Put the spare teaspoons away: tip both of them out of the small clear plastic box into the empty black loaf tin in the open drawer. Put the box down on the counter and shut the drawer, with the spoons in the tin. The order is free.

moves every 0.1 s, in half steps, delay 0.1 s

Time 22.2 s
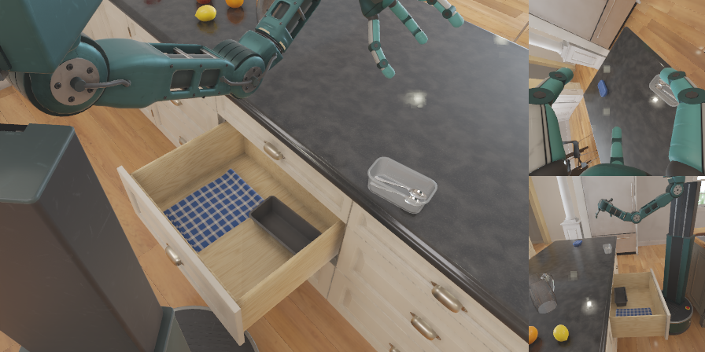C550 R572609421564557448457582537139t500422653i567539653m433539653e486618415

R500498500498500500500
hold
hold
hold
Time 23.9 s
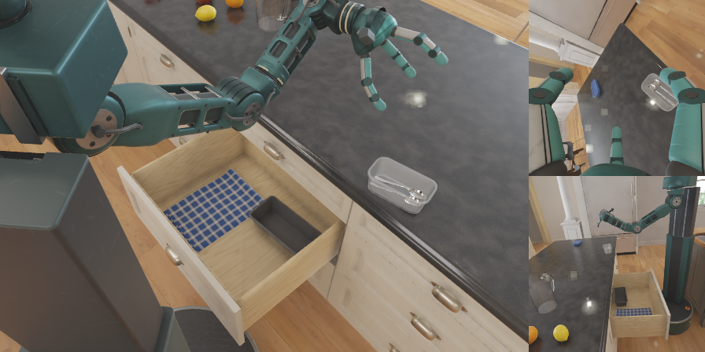C550 R573631421564556448457583535139t500422653i567539653m433539653e485639415

R500542500e500546500
R500544500e500546500
R500546500e500546500
R500548500e498548500
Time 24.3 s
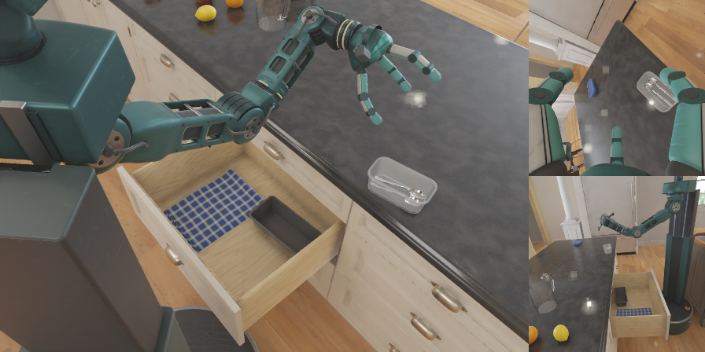C550 R572640421564556448457583535139t500422653i567539653m433539653e485649415

R500548500e500548500
R500548500e500548500
R500546500e500548500
R500546500e500546500
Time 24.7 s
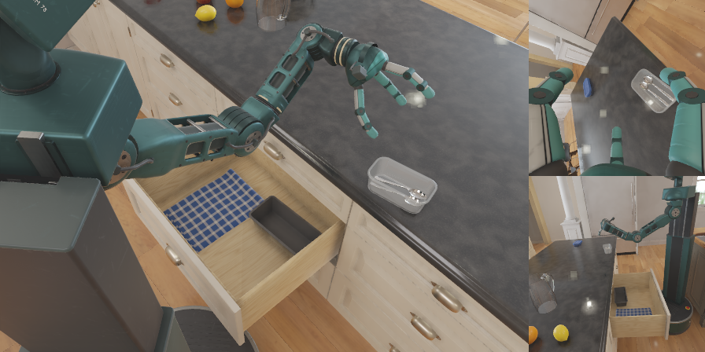C550 R572650421564556448457583535139t500422653i567539653m433539653e485659415

R500544500e500546500
R500546500e500546500
R500546500e500548500
R500546500e500548500
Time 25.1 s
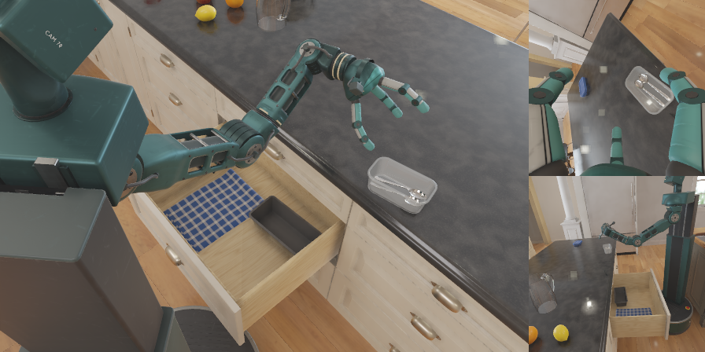C550 R572660421564556448457583535139t500422653i567539653m433539653e485668415

R500548500e500548500
R498548500e500548500
R498546500e500548500
R500540500e500544500
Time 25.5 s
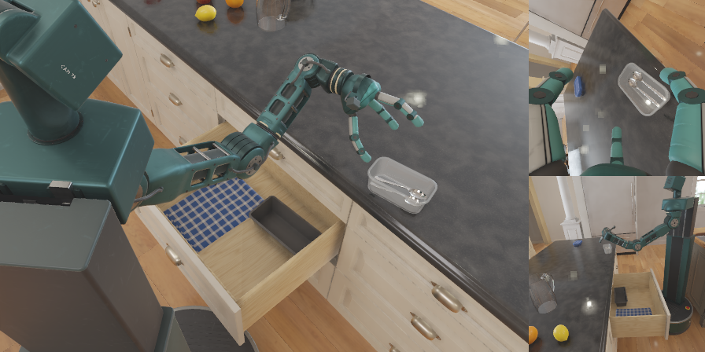C550 R572669421564556448457583535139t500422653i567539653m433539653e485678415

R500532500e502540502
R500524500e502530502
R500514500
hold
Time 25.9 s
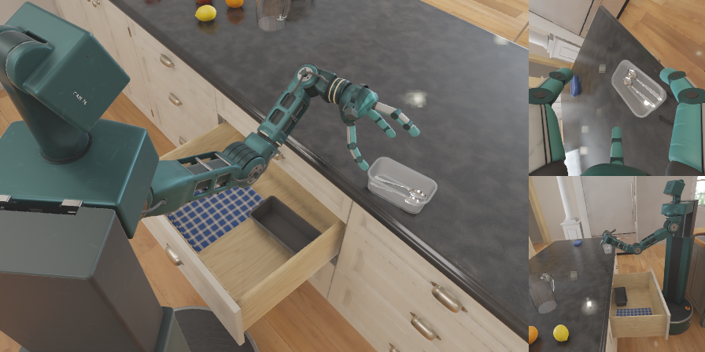C550 R572676421564556448457583535139t500422653i567539653m433539653e486686415

hold
hold
hold
R506514497
R513528489
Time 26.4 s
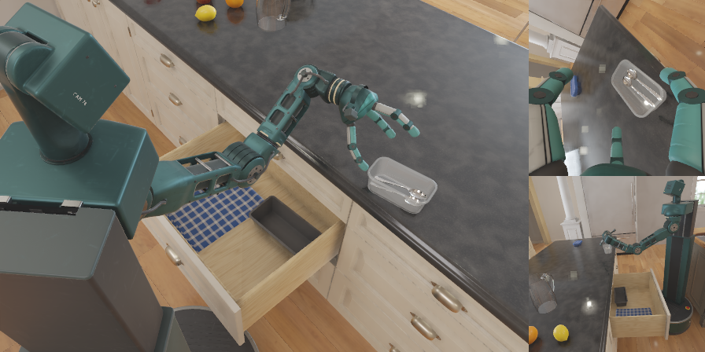C550 R572676421564556448457583535139t500422653i567539653m433539653e486686415

R519542484500498500500
R526550480
R530558478
R532558477
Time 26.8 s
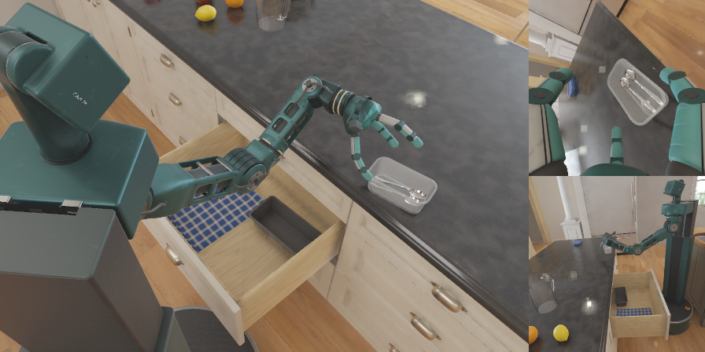C550 R576683418565556448456583535139t500422653i567539653m433539653e486689412

R528554476
R526544478
R519532484
R515522489
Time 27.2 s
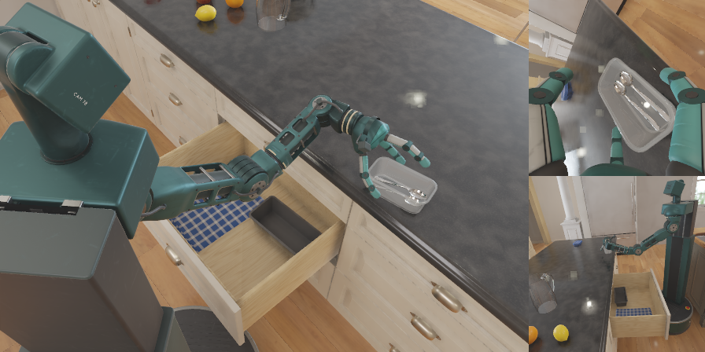C550 R582694414565556448456583535139t500422653i567539653m433539653e488691408

R507512493
hold
R500500500
hold
